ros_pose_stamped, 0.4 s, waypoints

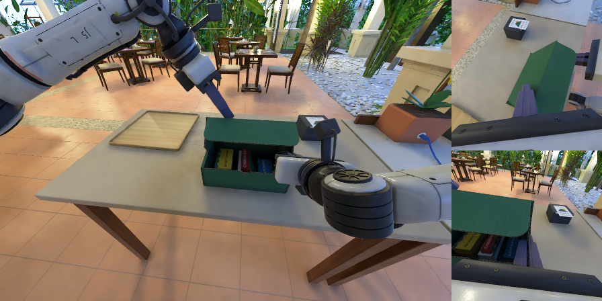R 497 -120 113, 87 2 -49, 2 -100 -1, 3. L 533 59 209, 28 -45 -85, -84 -54 1, 0. Base. Head 8 40. Camera 154 12 400, 76 11 -64, 14 -99 0
right_pose: {position: {x: 0.4972, y: -0.1196, z: 0.1129}, orientation: {x: -0.862, y: -0.006, z: -0.506, w: 0.009}}
right_gripper: {position: 0.0026}
left_pose: {position: {x: 0.5335, y: 0.0593, z: 0.2088}, orientation: {x: 0.843, y: -0.462, z: 0.241, w: 0.135}}
left_gripper: {position: 0.0000}
base: {forward: 0.0000, left: 0.0000, turn_left: 0.000}
head: {pan: 0.140, tilt: 0.697}

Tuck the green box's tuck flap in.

right_pose: {position: {x: 0.4845, y: -0.1198, z: 0.1139}, orientation: {x: -0.879, y: -0.006, z: -0.477, w: 0.009}}
right_gripper: {position: 0.0160}
left_pose: {position: {x: 0.5335, y: 0.0592, z: 0.2083}, orientation: {x: 0.843, y: -0.462, z: 0.241, w: 0.135}}
